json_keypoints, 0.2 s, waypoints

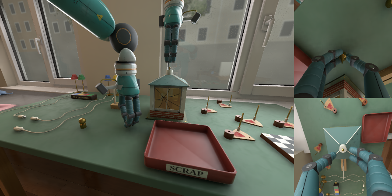R 608 -26 223, 0 0 -100, -99 12 0, 32, tips 0 -25 145, 12 24 147, -12 24 147. L 482 107 25, 0 1 -100, 72 69 1, 6, tips 0 15 145, 12 -8 147, -12 -8 147. Base. Head 7 17. Camera 188 11 196, 95 11 -30, 12 -99 0
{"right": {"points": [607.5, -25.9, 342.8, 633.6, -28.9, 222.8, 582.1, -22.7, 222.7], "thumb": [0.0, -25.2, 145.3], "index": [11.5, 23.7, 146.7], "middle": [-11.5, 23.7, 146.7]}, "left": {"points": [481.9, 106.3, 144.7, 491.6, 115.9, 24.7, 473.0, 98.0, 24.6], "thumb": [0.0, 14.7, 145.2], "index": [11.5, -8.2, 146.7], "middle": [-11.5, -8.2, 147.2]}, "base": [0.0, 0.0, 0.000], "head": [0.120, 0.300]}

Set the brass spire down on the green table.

{"right": {"points": [607.5, -26.0, 342.7, 633.7, -29.0, 222.8, 582.0, -22.5, 222.7], "thumb": [0.0, -25.0, 146.0], "index": [11.5, 23.9, 146.9], "middle": [-11.5, 23.9, 146.9]}, "left": {"points": [481.9, 106.3, 143.2, 489.5, 113.9, 23.2, 475.1, 100.0, 23.1], "thumb": [0.0, 1.2, 139.2], "index": [11.5, 3.3, 141.7], "middle": [-11.5, 3.3, 142.2]}, "base": [0.2, -0.2, 0.000], "head": [0.122, 0.301]}
